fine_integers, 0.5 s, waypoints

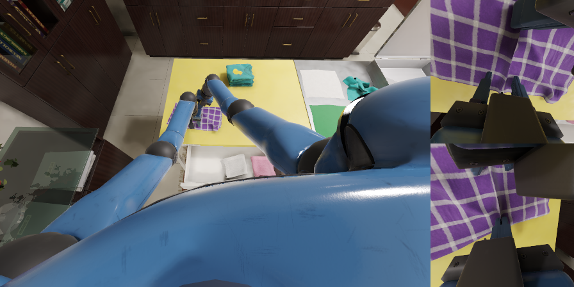R 672 -111 844, 14 37 -92, 37 84 39, 2. L 575 -56 835, 5 -2 -100, -43 -90 -1, 45. Base. Camera 62 -18 1637, 40 -13 -91, -31 -95 0
67189,-11070,84398,6215,29514,6127,197,57475,-5574,83459,30575,-6830,896,4526,0,0,0

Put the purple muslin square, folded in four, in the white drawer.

67204,-11079,84399,6216,29504,6136,354,57439,-5540,82963,30581,-6824,800,4366,16,-11,-4
